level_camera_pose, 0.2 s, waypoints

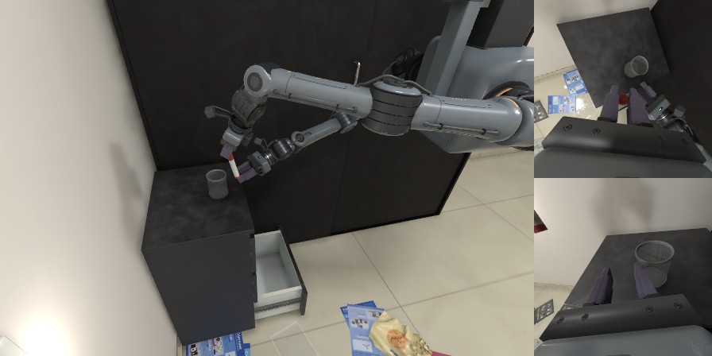R -116 620 868, -84 31 -44, -47 0 88, 39. L -127 430 736, -39 85 35, 32 -23 92, 19. Base. Camera 733, 0 59 81, 100 0 0
R471655467416531456453500588039 L468607434461585535532477592019 B500500500

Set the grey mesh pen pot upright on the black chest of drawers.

R468658476415531458456501590079 L468607434461585535532477592000
